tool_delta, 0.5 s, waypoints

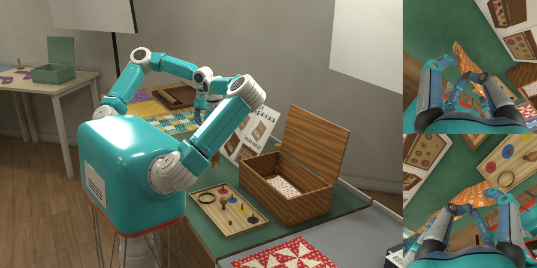R 34 620 1385, 0 100 1, -89 1 -46, 0, tips 0 -3 121, 41 0 125, 0 10 120, -76 0 122. L -8 620 1530, 0 100 0, 89 0 45, 0, tips 0 -2 121, 37 0 123, 0 -15 121, -75 0 122. Base. Camera 825, -1 40 92, 100 3 0

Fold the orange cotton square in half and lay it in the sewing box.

R500499500t500509494i496500499m500486492r500500500 L500500500t500491493i500500500m500514493r500500500 B499512368
